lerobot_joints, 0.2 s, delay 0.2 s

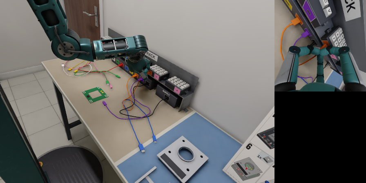R joints 23 9 86 37 -93 27, 523 -81 106, 65 -2 -76, 38 -86 34, 1, tips 0 -9 136, 6 3 135, -9 5 137. Torso joints 813. Base. Camera -30 -603 554, 56 57 -60, 76 -64 9
{"j1.pos": 23.3, "j2.pos": 8.8, "j3.pos": 86.4, "j4.pos": 36.8, "j5.pos": -93.1, "j6.pos": 27.2, "grip.pos": 0, "thumb_x.pos": 0.0, "thumb_y.pos": -8.9, "thumb_z.pos": 136.4, "index_x.pos": 5.6, "index_y.pos": 3.2, "index_z.pos": 135.0, "middle_x.pos": -9.2, "middle_y.pos": 5.3, "middle_z.pos": 136.6, "t1.pos": 812.8, "forward.pos": 0.0, "left.pos": 0.0, "turn_left.pos": 0.0}

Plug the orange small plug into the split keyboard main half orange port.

{"j1.pos": 22.2, "j2.pos": 11.9, "j3.pos": 82.2, "j4.pos": 36.7, "j5.pos": -91.3, "j6.pos": 27.2, "grip.pos": 0, "thumb_x.pos": 0.0, "thumb_y.pos": -0.4, "thumb_z.pos": 130.5, "index_x.pos": -2.4, "index_y.pos": -1.8, "index_z.pos": 128.2, "middle_x.pos": 1.0, "middle_y.pos": -0.8, "middle_z.pos": 128.6, "t1.pos": 812.8, "forward.pos": -0.2, "left.pos": 0.0, "turn_left.pos": 0.0}
